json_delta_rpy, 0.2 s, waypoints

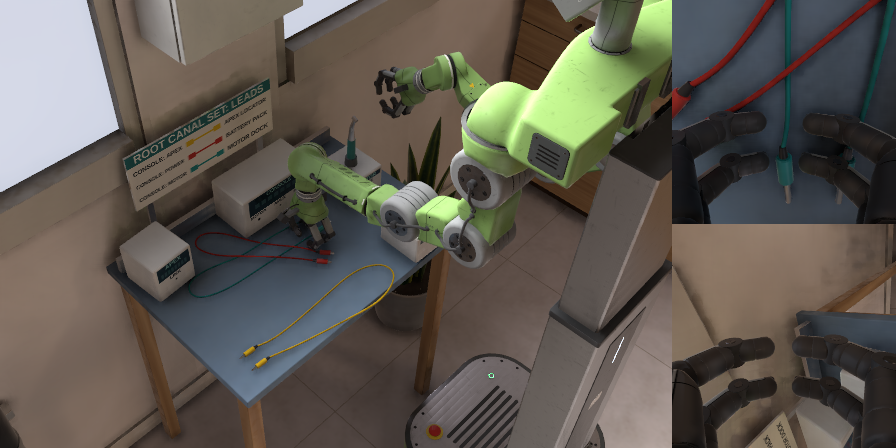R 643 -158 190, 74 5 -67, -66 23 -72, 12, tips 18 -14 131, 18 14 131, -18 14 131, -18 -14 131. L 549 198 1, 0 0 -100, 100 -9 0, 26, tips 18 21 131, 18 -21 131, -18 -19 131, -18 20 131. Base. Camera -427 1088 1445, 48 -49 -73, -71 -71 0

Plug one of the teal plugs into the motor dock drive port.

{"right": {"position": {"x": 0.2, "y": -0.1, "z": -0.2}, "rotation": {"roll": 0.0, "pitch": -0.1, "yaw": 0.0}, "thumb": {"thumb_x": 0.0, "thumb_y": 0.1, "thumb_z": 0.0}, "index": {"index_x": 0.0, "index_y": 0.3, "index_z": 0.1}, "middle": {"middle_x": 0.0, "middle_y": 0.3, "middle_z": 0.1}, "ring": {"ring_x": 0.0, "ring_y": -0.3, "ring_z": 0.1}}, "left": {"position": {"x": -0.6, "y": -3.3, "z": -5.1}, "grip": 0.19, "thumb": {"thumb_x": 0.0, "thumb_y": -0.9, "thumb_z": 0.0}, "index": {"index_x": 0.0, "index_y": 0.9, "index_z": -0.1}, "middle": {"middle_x": 0.0, "middle_y": -0.4, "middle_z": 0.0}, "ring": {"ring_x": 0.0, "ring_y": -0.3, "ring_z": 0.0}}}
